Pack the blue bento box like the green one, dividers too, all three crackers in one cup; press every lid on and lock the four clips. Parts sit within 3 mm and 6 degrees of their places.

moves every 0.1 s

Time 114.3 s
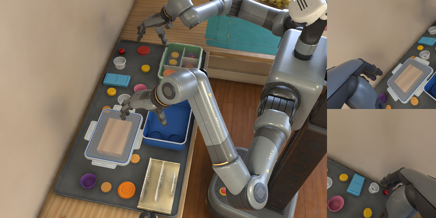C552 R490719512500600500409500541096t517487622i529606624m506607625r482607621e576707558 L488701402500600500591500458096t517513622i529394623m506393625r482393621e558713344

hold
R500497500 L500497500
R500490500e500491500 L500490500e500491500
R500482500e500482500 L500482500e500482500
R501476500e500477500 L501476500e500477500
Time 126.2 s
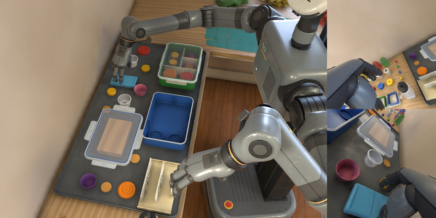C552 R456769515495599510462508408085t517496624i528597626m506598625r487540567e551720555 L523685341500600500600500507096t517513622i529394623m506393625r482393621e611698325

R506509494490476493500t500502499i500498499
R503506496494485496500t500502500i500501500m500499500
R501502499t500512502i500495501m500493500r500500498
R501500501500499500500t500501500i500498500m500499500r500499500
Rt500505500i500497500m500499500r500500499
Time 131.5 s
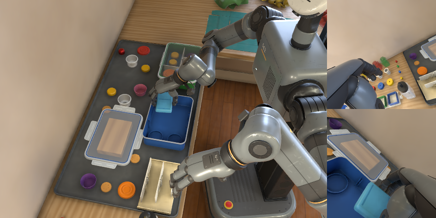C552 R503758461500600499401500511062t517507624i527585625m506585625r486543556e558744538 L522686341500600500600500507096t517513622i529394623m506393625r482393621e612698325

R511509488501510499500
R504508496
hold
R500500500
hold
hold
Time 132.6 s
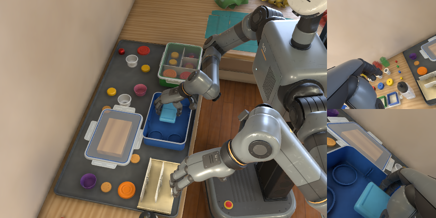C552 R507771459500600502402499519062t517507624i527585625m506585625r486543556e560747535 L522685341500600500600500507096t517513622i529394623m506393625r482393621e611698325

R500526500
R500519500t501509500i500495500m500496499
R500509501t500503500i500498500m500499500
Rt500499500i500501500m500501500
Rt500499500i500501500m500501500
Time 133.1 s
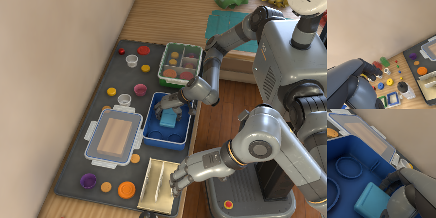C552 R507778459500600502402499519064t517506624i527586625m506586625r486543556e563748537 L523685341500600500600500507096t517513622i529394623m506393625r482393621e611698325

R500500500t500498500i500502500m500502500
Rt500498500i500503500m500503500
Rt500497500i500503500m500503500
Rt500498500r500499503
R501499501500500501500t500499500r500499505
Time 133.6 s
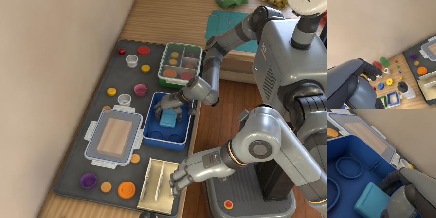C552 R507778459500600502402499519070t517503624i527589625m506590625r487542558e563748537 L523685341500600500600500507096t517513622i529394623m506393625r482393621e611698325

R503496504502500508500r500500506
R506494507503500515500t500501500r500499506
R507493508503500517500r500499505
R505494507503500516500t500503500i500498500m500498500r500499504
R502497503502500510500t500504500
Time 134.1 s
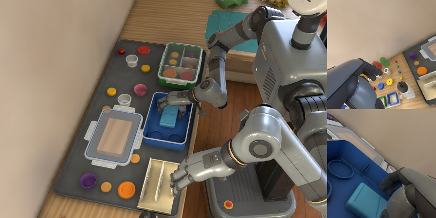C552 R508774462474596507405474519068t517504624i527589625m506589625r487541566e565747541 L523685341500600500600500507096t517513622i529394623m506393625r482393621e611698325

R500500501501500505500t500508500i500496500m500496499r500500498
R500501500501500503500t500504500m500496500r500499500
R500500500501500503500m500499500e497498501
R499500500t501507500i500495500m500496500r500500499
R499500501500500502500r500500497
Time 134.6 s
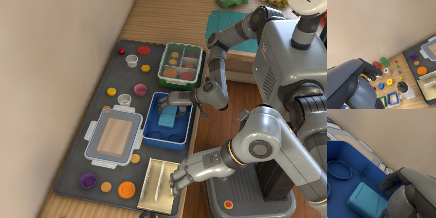C552 R508775462469595508407468518055t517512624i527583625m506584625r487540565e565746542 L523685341500600500600500507096t517513622i529394623m506393625r482393621e611698325

R499500500501500503500t500510499i500494500m500494499
R499500500501500503500t500506500i500496500r500500497
R499500500500500503500t500507500i500495500m500495500r500500497
R499500501500500503500t500502500i500498500m500498500r500500497
R498500501501500502500t500504499i500498500m500498500r500500497
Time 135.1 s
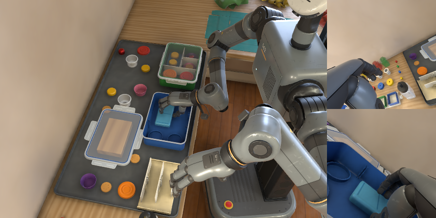C552 R507775463464593509409463518041t517520623i526577625m506578624r487540560e565746542 L523685341500600500600500507096t517513622i529394623m506393625r482393621e611698325

R496500501501500502500
R493500501t500501500r500500501
R491500502t500497500r500500505
R493499502t500495501i500501500m500500501r500499506
Rt500495501r500500505
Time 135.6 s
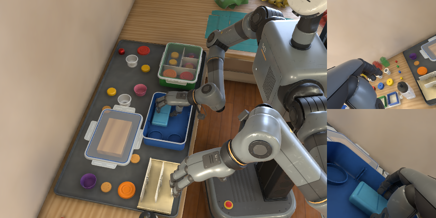C552 R504774463463592510409462518042t517518623i526577625m506577625r487539564e564746542 L522685341500600500600500507096t517513622i529394623m506393625r482393621e611698325

Rr500501503
Rt500499500r500501502
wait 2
R499500500
R498500500
R498500500
